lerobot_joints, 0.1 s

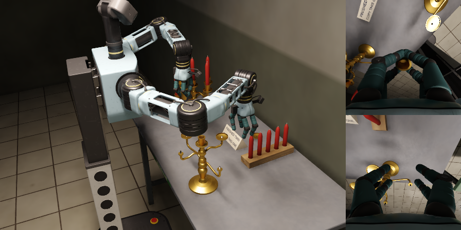R joints 91 68 -87 104 91 -94 118, 464 -322 1060, 0 0 -100, 15 -99 0, 50, tips 19 -33 131, 19 33 131, -19 33 131, -19 -33 131. L joints 105 22 -93 117 104 -88 133, 337 12 1097, 0 2 -100, -77 -63 -1, 0, tips 19 5 130, 19 -2 130, -19 -8 130, -19 9 130. Torso joints 772. Base. Camera -106 -1393 1828, 23 84 -50, 95 -30 -7
{"right_j1.pos": 90.6, "right_j2.pos": 67.6, "right_j3.pos": -86.9, "right_j4.pos": 103.9, "right_j5.pos": 91.2, "right_j6.pos": -93.5, "right_j7.pos": 117.8, "right_grip.pos": 45, "right_thumb_x.pos": 18.9, "right_thumb_y.pos": -33.5, "right_thumb_z.pos": 131.0, "right_index_x.pos": 18.6, "right_index_y.pos": 33.0, "right_index_z.pos": 130.9, "right_middle_x.pos": -18.6, "right_middle_y.pos": 33.2, "right_middle_z.pos": 131.0, "right_ring_x.pos": -18.6, "right_ring_y.pos": -33.2, "right_ring_z.pos": 131.1, "left_j1.pos": 105.4, "left_j2.pos": 22.5, "left_j3.pos": -92.6, "left_j4.pos": 116.8, "left_j5.pos": 104.2, "left_j6.pos": -87.6, "left_j7.pos": 132.8, "left_grip.pos": 0, "left_thumb_x.pos": 19.3, "left_thumb_y.pos": 4.9, "left_thumb_z.pos": 129.5, "left_index_x.pos": 18.6, "left_index_y.pos": -2.1, "left_index_z.pos": 129.6, "left_middle_x.pos": -18.6, "left_middle_y.pos": -8.0, "left_middle_z.pos": 129.5, "left_ring_x.pos": -18.6, "left_ring_y.pos": 8.8, "left_ring_z.pos": 130.0, "t1.pos": 771.8, "forward.pos": 0.0, "left.pos": 0.0, "turn_left.pos": 0.0}

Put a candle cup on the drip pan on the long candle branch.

{"right_j1.pos": 90.6, "right_j2.pos": 67.6, "right_j3.pos": -86.9, "right_j4.pos": 103.9, "right_j5.pos": 91.2, "right_j6.pos": -93.5, "right_j7.pos": 117.8, "right_grip.pos": 45, "right_thumb_x.pos": 18.9, "right_thumb_y.pos": -33.3, "right_thumb_z.pos": 131.0, "right_index_x.pos": 18.6, "right_index_y.pos": 33.8, "right_index_z.pos": 131.0, "right_middle_x.pos": -18.6, "right_middle_y.pos": 32.9, "right_middle_z.pos": 131.0, "right_ring_x.pos": -18.6, "right_ring_y.pos": -33.3, "right_ring_z.pos": 131.1, "left_j1.pos": 102.9, "left_j2.pos": 7.4, "left_j3.pos": -94.3, "left_j4.pos": 108.8, "left_j5.pos": 101.4, "left_j6.pos": -83.9, "left_j7.pos": 141.5, "left_grip.pos": 0, "left_thumb_x.pos": 18.1, "left_thumb_y.pos": -4.3, "left_thumb_z.pos": 125.4, "left_index_x.pos": 18.6, "left_index_y.pos": 13.2, "left_index_z.pos": 120.6, "left_middle_x.pos": -18.6, "left_middle_y.pos": 7.2, "left_middle_z.pos": 121.8, "left_ring_x.pos": -18.6, "left_ring_y.pos": -7.2, "left_ring_z.pos": 122.2, "t1.pos": 771.8, "forward.pos": -0.2, "left.pos": -0.3, "turn_left.pos": 0.0}
